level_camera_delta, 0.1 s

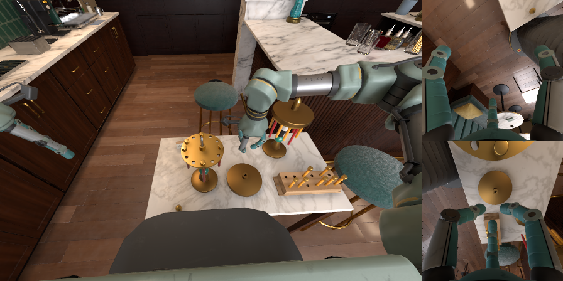R 132 456 360, -1 100 0, 56 0 83, 29, tips 0 -23 146, 20 11 147, -20 11 147. L -416 299 207, 0 100 0, 100 0 6, 142, tips 0 82 147, 71 -41 147, -71 -41 147. Base. Camera 759, 0 76 64, 100 0 0

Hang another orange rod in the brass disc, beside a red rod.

R564537488500481499501t500501500i500500500m500500500 B500500500
